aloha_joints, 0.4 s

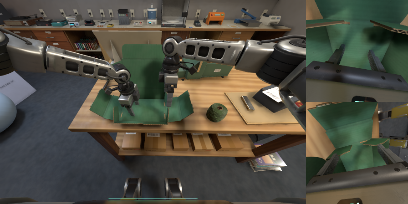R joints 91 20 -95 79 102 -91 -30, 456 -69 98, -21 1 -98, -98 3 21, 110. L joints 100 26 -124 94 -76 55 138, 448 96 16, -2 -13 -99, 98 -20 0, 65. Torso joints 390. Base. Head 0 49. Camera 116 0 441, 66 0 -75, 0 -100 0
[1.751, 0.453, -2.167, 1.639, -1.322, 0.951, 2.410, 0.59, 1.580, 0.352, -1.662, 1.386, 1.781, -1.591, -0.517, 1.00, 0.390, 0.000, 0.000, 0.000, 0.000, 0.849]

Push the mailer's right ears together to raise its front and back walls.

[1.735, 0.451, -2.171, 1.635, -1.329, 0.933, 2.406, 0.59, 1.572, 0.420, -1.677, 1.595, 1.739, -1.531, -0.381, 1.00, 0.389, 0.000, 0.000, 0.000, -0.002, 0.848]
